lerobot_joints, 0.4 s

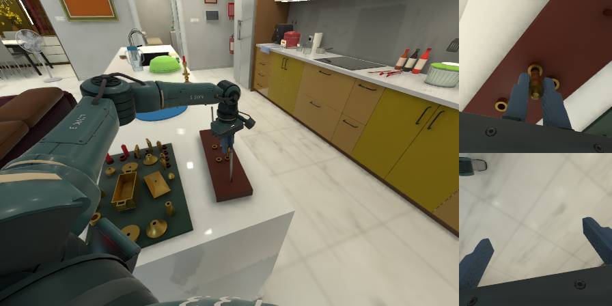R joints 126 29 -116 67 -59 96 -67, 541 -217 315, 0 -1 -100, 98 18 0, 110. L joints 96 47 -105 73 -83 81 -80, 554 337 88, 0 1 -100, -96 27 0, 16. Torso joints 448. Base. Head 32 38. Camera 102 46 488, 67 42 -62, 53 -85 0
{"right_j1.pos": 126.2, "right_j2.pos": 28.6, "right_j3.pos": -116.3, "right_j4.pos": 67.4, "right_j5.pos": -59.3, "right_j6.pos": 96.2, "right_j7.pos": -67.4, "right_grip.pos": 100, "left_j1.pos": 96.2, "left_j2.pos": 46.8, "left_j3.pos": -105.4, "left_j4.pos": 72.8, "left_j5.pos": -83.4, "left_j6.pos": 81.0, "left_j7.pos": -80.5, "left_grip.pos": 15, "t1.pos": 447.6, "forward.pos": 0.0, "left.pos": 0.0, "turn_left.pos": 0.0, "pan.pos": 32.1, "tilt.pos": 38.1}

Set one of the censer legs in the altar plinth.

{"right_j1.pos": 126.2, "right_j2.pos": 28.7, "right_j3.pos": -116.3, "right_j4.pos": 67.4, "right_j5.pos": -59.3, "right_j6.pos": 96.2, "right_j7.pos": -67.4, "right_grip.pos": 100, "left_j1.pos": 95.3, "left_j2.pos": 46.5, "left_j3.pos": -105.8, "left_j4.pos": 73.0, "left_j5.pos": -84.3, "left_j6.pos": 80.1, "left_j7.pos": -79.9, "left_grip.pos": 0, "t1.pos": 447.6, "forward.pos": -0.1, "left.pos": 0.1, "turn_left.pos": 0.0, "pan.pos": 32.1, "tilt.pos": 38.1}
